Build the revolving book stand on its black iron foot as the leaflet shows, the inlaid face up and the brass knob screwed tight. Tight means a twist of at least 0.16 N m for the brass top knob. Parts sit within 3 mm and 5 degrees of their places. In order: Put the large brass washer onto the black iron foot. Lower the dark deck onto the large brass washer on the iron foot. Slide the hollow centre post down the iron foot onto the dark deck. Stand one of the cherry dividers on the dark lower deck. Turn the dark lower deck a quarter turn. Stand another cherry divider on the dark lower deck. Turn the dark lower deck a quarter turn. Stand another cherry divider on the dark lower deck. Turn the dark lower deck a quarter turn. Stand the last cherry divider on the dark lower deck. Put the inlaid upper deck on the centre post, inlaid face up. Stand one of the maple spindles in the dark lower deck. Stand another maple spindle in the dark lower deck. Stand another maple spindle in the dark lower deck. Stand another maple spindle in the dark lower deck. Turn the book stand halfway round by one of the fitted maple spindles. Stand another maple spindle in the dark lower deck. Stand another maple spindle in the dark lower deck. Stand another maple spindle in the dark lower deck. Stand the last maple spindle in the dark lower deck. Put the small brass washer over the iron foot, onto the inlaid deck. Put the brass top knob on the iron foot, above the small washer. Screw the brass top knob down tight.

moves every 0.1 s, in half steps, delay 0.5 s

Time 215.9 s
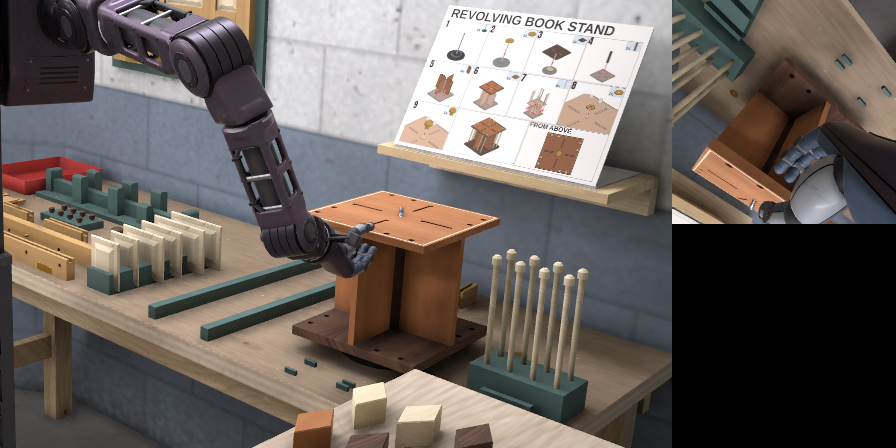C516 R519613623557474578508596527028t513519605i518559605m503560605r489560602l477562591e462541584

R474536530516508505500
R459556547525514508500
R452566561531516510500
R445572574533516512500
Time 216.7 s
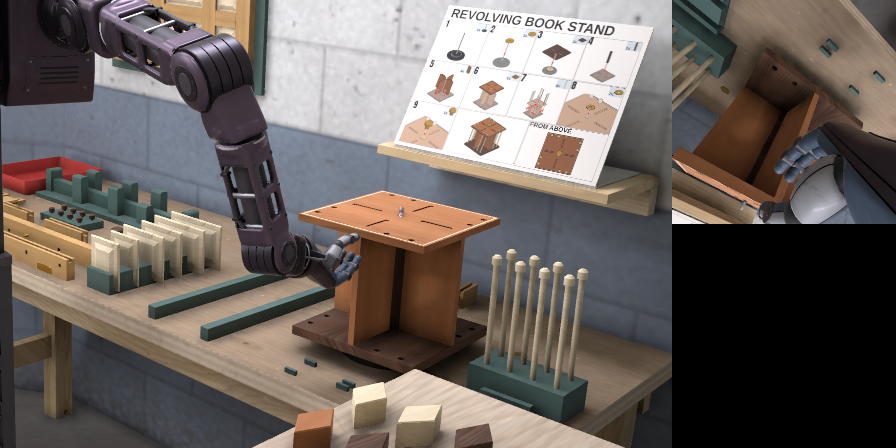C516 R512622630564465569506591541028t513519605i518559605m503560605r489560602l477562591e462551586

R456524609516510527500
R462504613512510531500
R470486614508512535500
R480466612505512536500
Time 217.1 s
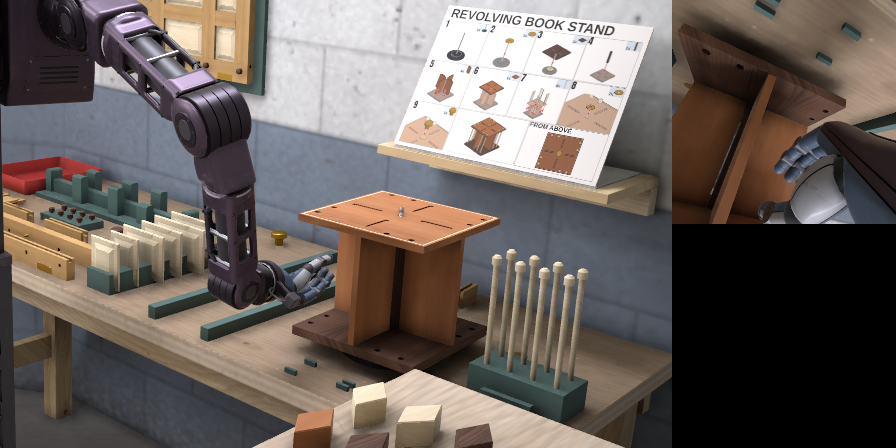C516 R502635646573461556501582557028t513519605i518559605m503560605r489560602l477562591e462567593

R486452609505512538500e524496526
R493440605505512538500
R499430602505514538500
R505424596505516536500
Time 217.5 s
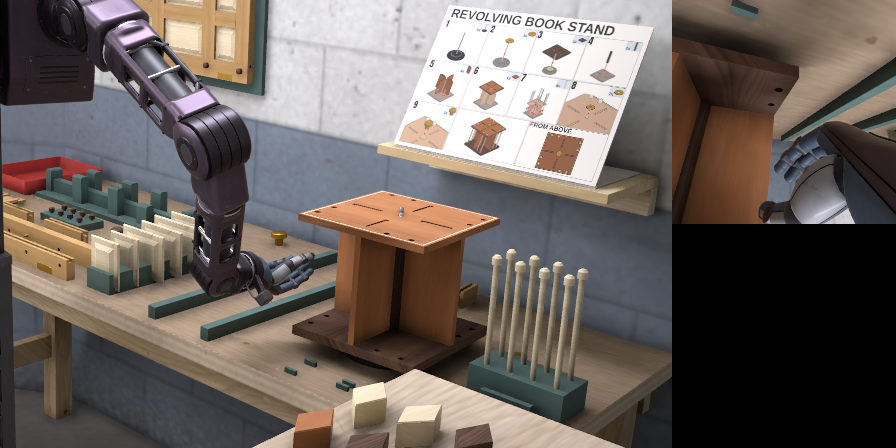C516 R495637667584473546489576564028t513519605i518559605m503560605r489560602l477562591e462574598

R507420594505516536500
R510420590504516534500
R512418589506516532500
R512416587506518532500e542482579
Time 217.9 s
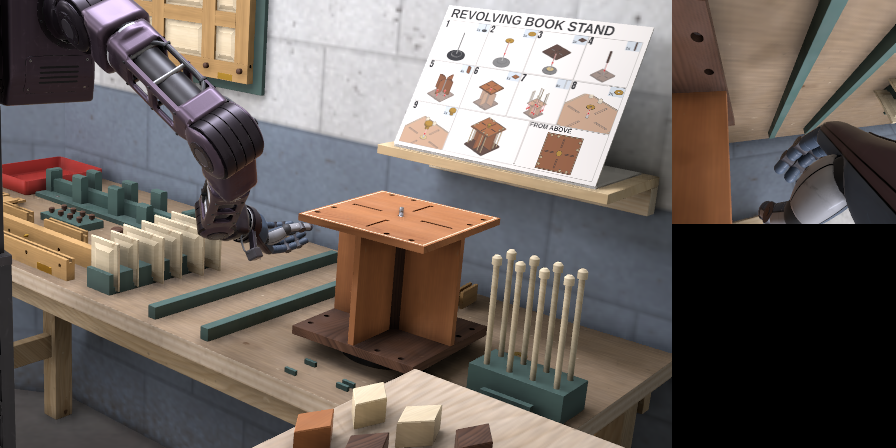C516 R494627688592493537477570568028t513519605i518559605m503560605r489560602l477562591e467573604

R512414587506520530500
R512416587506522528500
R510418588508526526500
R508422588510528523500
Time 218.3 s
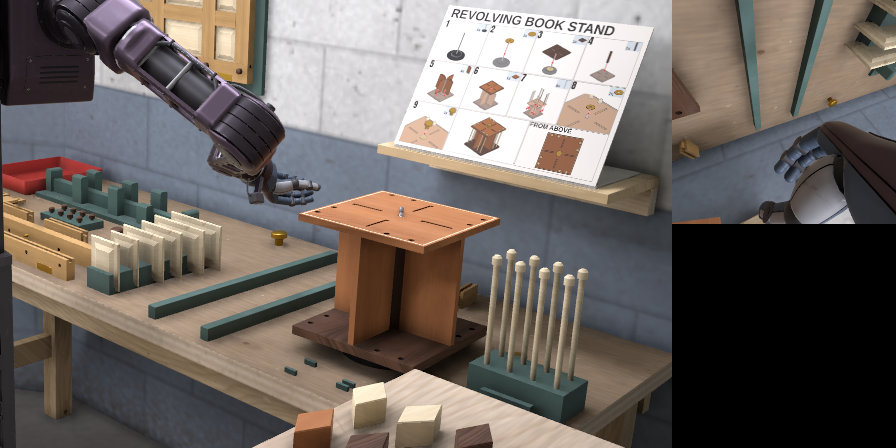C516 R497612705595513527470561573028t513519605i518559605m503560605r489560602l477562591e474572616

R506428586509530519500e512474611
R501444572507526514500e509466596
R498462554505520508500e511448571
R498480530502512502500e509458539
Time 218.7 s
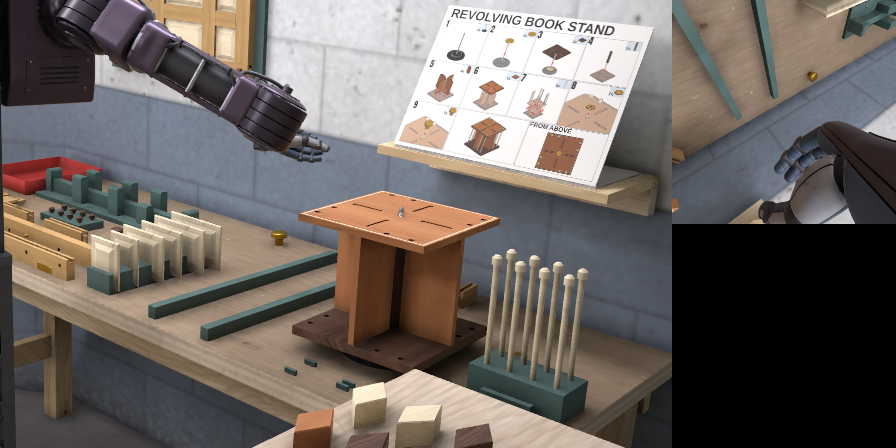C516 R499596722594530514471552580028t513519605i518559605m503560605r489560602l477562591e481568634

Re505476514
hold
hold
hold
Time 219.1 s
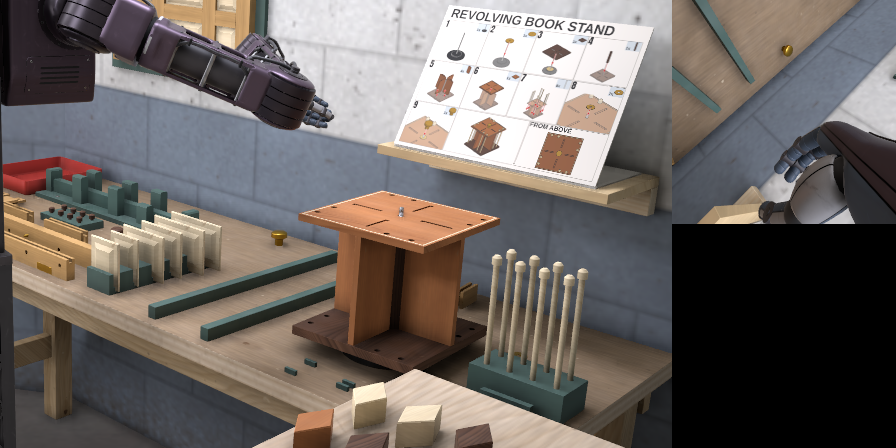C516 R500585736592540499481545587028t513519605i518559605m503560605r489560602l477562591e483562653

hold
hold
R496498500
hold
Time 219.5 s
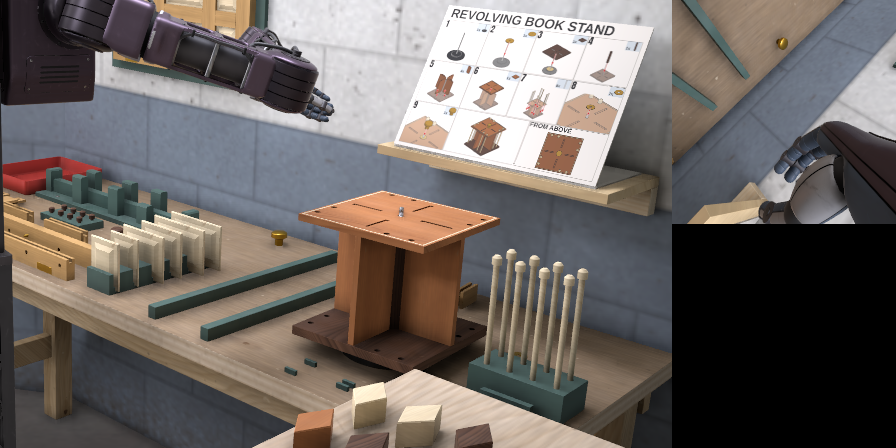C516 R501584737592540497483545588028t513519605i518559605m503560605r489560602l477562591e483559656

hold
R496498500
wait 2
B500498500
B499493501
B497485501
B496476501
B495468502
B494461503
B493456503
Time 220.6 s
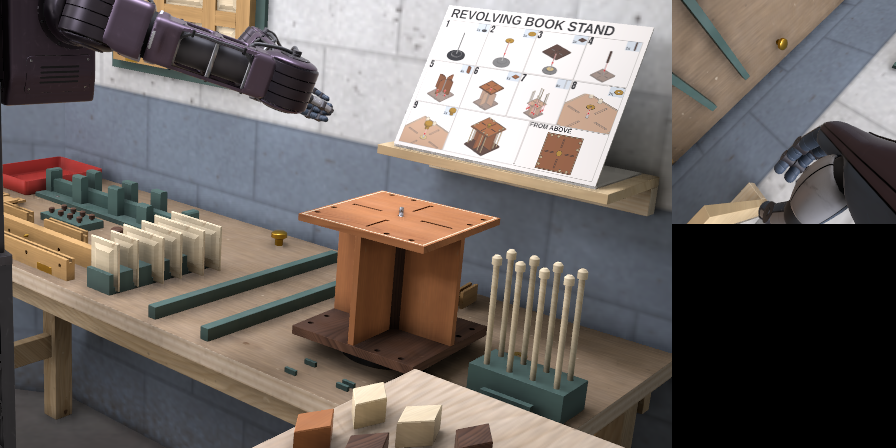C516 R500584737592540498483545588028t513519605i518559605m503560605r489560602l477562591e484559655

B492450504
B491446504
B490441504
B490439504
